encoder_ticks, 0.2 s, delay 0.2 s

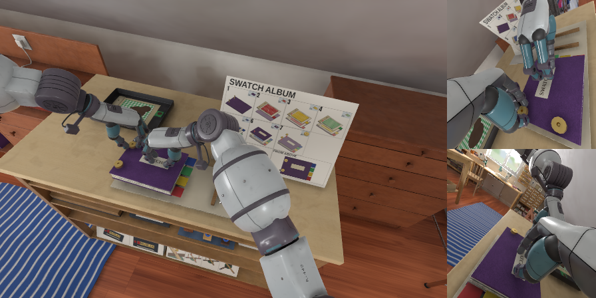R joints 88 37 -59 95 107 -66 -54, 695 1 99, -4 28 -96, -13 95 28, 25, tips 21 36 153, 30 81 154, 6 81 154. L joints 123 52 -105 112 69 -45 29, 721 126 94, 0 2 -100, -77 64 1, 17, tips 21 -38 153, 34 -75 155, 9 -76 154. Torso joints 403. Base. Camera 369 -301 672, 61 19 -77, 37 -92 7
3047,2468,1373,3129,3262,1292,1438,25,21,36,153,30,81,154,6,81,154,3446,2641,855,3323,2834,1538,2378,17,21,-38,153,34,-75,155,9,-76,154,403,0,0,2048

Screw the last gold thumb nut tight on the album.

3040,2465,1373,3124,3263,1295,1430,31,21,30,155,30,82,155,6,82,154,3408,2630,900,3226,3179,1546,1817,2,22,-51,150,32,-68,153,9,-71,152,405,0,0,2048
